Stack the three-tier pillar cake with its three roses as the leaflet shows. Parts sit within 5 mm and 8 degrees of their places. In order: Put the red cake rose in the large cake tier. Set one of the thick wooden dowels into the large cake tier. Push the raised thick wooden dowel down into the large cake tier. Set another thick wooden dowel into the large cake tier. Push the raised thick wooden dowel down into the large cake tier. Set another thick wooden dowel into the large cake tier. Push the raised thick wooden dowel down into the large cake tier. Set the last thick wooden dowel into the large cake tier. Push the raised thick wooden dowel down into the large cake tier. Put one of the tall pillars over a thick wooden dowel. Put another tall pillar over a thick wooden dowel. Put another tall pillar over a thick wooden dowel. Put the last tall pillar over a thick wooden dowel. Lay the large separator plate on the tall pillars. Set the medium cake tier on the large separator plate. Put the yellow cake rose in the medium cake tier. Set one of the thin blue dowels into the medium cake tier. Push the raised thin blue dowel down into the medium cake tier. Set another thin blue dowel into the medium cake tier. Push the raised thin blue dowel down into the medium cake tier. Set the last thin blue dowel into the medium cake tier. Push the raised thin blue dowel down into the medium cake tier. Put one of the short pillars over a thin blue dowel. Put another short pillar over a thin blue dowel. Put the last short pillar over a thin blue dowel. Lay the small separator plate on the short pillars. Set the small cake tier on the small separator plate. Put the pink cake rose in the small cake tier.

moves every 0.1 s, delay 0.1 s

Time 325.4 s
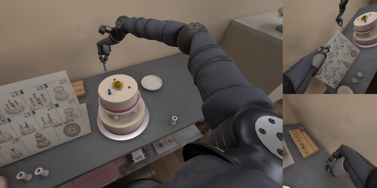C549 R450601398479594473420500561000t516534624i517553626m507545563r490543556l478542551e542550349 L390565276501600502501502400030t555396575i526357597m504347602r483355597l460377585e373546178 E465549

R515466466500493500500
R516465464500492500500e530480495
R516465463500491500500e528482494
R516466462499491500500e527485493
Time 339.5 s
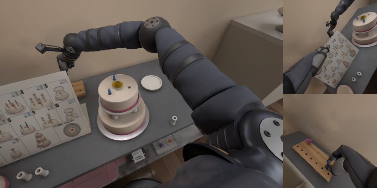C549 R408603372474594478435500576000t515537624i517556626m506544564r490542557l478541552e513542343 L390565275501600501500501400030t555396575i526357597m504347602r483355597l460377585e372553181 E465549

R537462485499490499500
R539464485499489499500
R541466485500488500500
R543468484500488500500
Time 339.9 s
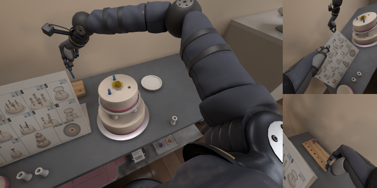C549 R423586365478594475425500566000t515537624i517556626m506545563r490542556l478541551e532533346 L390565275501600501500501400030t555396575i526357597m504347602r483355597l460377585e372553181 E465549

R544470483499489500500e544492499
R544472483499489500500t503511496i501489496r500501500l500500499e543494497
R545474483499488499500e542499496
R547476482499488499500e542502494
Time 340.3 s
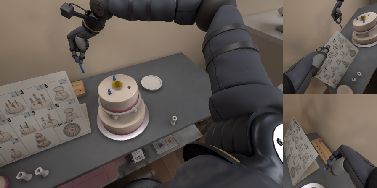C549 R442573358481594472415499553000t515537624i517556626m506545563r490542556l478541551e551530346 L390565275501600501500501400030t555396575i526357597m504347602r483355597l460377585e371553181 E465549

R548479482499489499500e542504492
R549482481499489500500e541506490
R549486481499489500500
R550491481499490499500
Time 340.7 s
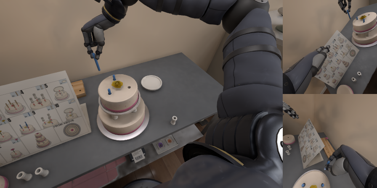C549 R462564350487594469408499538000t516537624i516556626m506545563r490543556l478541551e569531342 L390565275501600501500501400030t555396575i526357597m504347602r483355597l460377585e371553181 E465549

R549501481500491499500
R545512482500492500500
R532521488499494500500
R518525493499495499500
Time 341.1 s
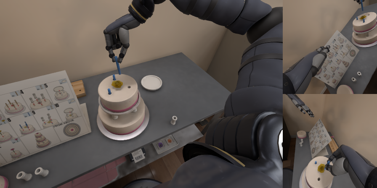C549 R483563342491594468403499526000t516537624i516556626m506545563r490543556l478541551e586538336 L390565275501600501500501400030t555396575i526357597m504347602r483355597l460377585e371553182 E465549

R506517497
hold
hold
R501500500
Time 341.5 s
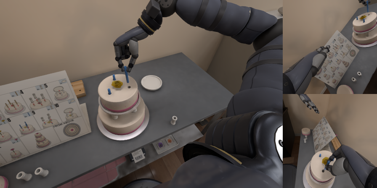C549 R487570340493594467402500522000t516537624i516556626m506545563r490543556l478541551e591542334 L390565275501600501500501400030t555396575i526357597m504347602r483355597l460377585e372553181 E465549

hold
hold
hold
R502502499499500502500
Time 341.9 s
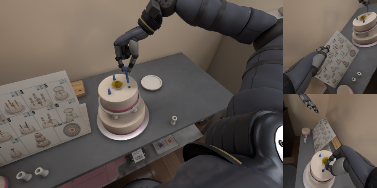C549 R487570340493594467402500522000t516537624i516556626m506545563r490543556l478541551e591542334 L390565275501600501500501400030t555396575i526357597m504347602r483355597l460377585e371553182 E465549

R504505498499500504500
R505509498499500504500
R504512498
R501514499500500501500e504501497
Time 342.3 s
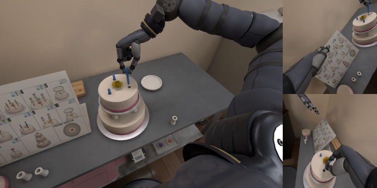C549 R489572339489593466402496522000t516537624i516556626m506545563r490543556l478541551e593544332 L390565275501600501500501400030t555396575i526357597m504347602r483355597l460377585e371553182 E465549

R500513500
R500508500
hold
Rt501511497
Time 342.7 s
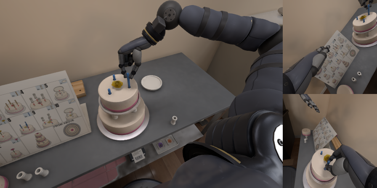C549 R489577339488593466402495522000t516537624i516556626m506545563r490543556l478541551e595545331 L390565275501600501500501400030t555396575i526357597m504347602r483355597l460377585e371553182 E465549

hold
Rt500508498i501492497 L502499502
Rt500503499i500497499 L511497508501500500500
R500500500t500499500i500501500 L522495516502500500500
Rt501498500i500502500 L534496524503501500500e494496528
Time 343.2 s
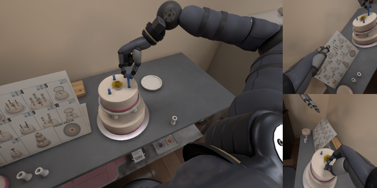C549 R489577339488593466402495522000t516537624i516556626m506545563r490543556l478541551e595545332 L392565277501600501500501400030t555396575i526357597m504347602r483355597l460377585e371553184 E465549

R500499500t501497500i500503500 L542499529504501500500e495494537
Rt500496500i499504500 L546502531505501500500
R500497500t500488500i499513500m500498503r500498503l501499503 L546504531506501500500
R500490500t499485500i499516500m500497505r501497504l500499503 L546504531507501500500
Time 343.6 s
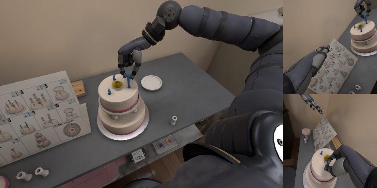C549 R489577339488593466402495522004t516533624i516559626m506545563r490543556l478541551e595544331 L408564288501600507499507400030t555396575i526357597m504347602r483355597l460377585e369551198 E465549

R501484501m500500506r500499505l501498506 L546505531507502500500
R504482508501498500500m500500506r500499503l500499503 L545505531507502500500
R510487516502497499500m500501506 L545507531507501500500
R522500519503495499500m500500505r500500502l500500502 L545507531507501500500e512500547
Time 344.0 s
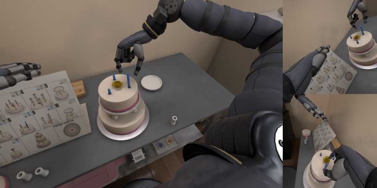C549 R490571340488593466402495521025t515519624i515575626m507543569r490541561l478539556e594543332 L428566302501599516496516401030t555396575i526357597m504347602r483355597l460377585e370552219 E465549

R533513518504492499500r500500502 L545508531507502499500
R540524511505490499500r500500502 L545508530507502499500
R541530505506490498500r500500502l501500502 L545509530507502500500
R539534499506489498500r500500502 L545510530507501500500
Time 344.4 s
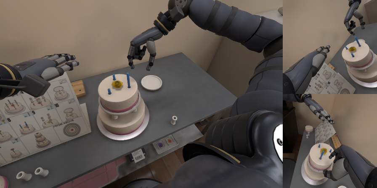C549 R502575347493595471401496510026t515518624i515575626m507543574r490540563l478539558e599547328 L447569316502597526494526404030t555396575i526357597m504347602r483355597l460377585e377552240 E465549

R537536496507488499500r500500502e512509489 L544511530507501500500e529506542
R536537493507488499500l500500501e521511476 L544512530507501499500e531507538
R535537491508488500500e521512474 L544512530507502499500e534509534
R533538488508488500500 L544514530506502500500e535512533
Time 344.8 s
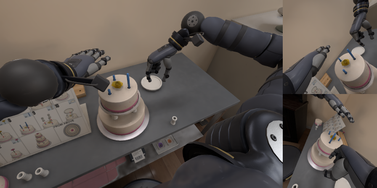C549 R519591347499598479400498493026t515518624i515575626m507543574r490540565l479539559e608553318 L466574329503594535493535407030t555396575i526357597m504347602r483355597l460377585e390555258 E465549

R531539487507488500500 L543515530506501500500e536512530
R529541484507488500500 L542519529506501499500e536513526
R527541481507488501500 L539522527505501499500e535513522
R523541478506490501500 L530524520504501500500e525505515
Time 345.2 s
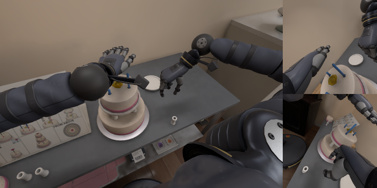C549 R532608341501600491403499475026t515518624i515575626m507543574r490540566l478539560e616557307 L485581342504590543491543410030t555396575i526357597m504347602r483355597l460377585e405560271 E465549

R518540476505491501500 L519523513504501500500e517502509
R510534477504492501500 L508515506e506503503
R504525480503495500500 L501506502e502501501
R501513488502497500500
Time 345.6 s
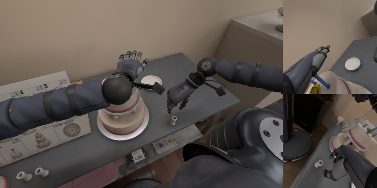C549 R540625332500600498408500462026t515518624i515575626m507543574r490540566l478539560e620558298 L495589349505588547490547412030t555396575i526357597m504347602r483355597l460377585e414562276 E465549

hold
hold
hold
hold
hold
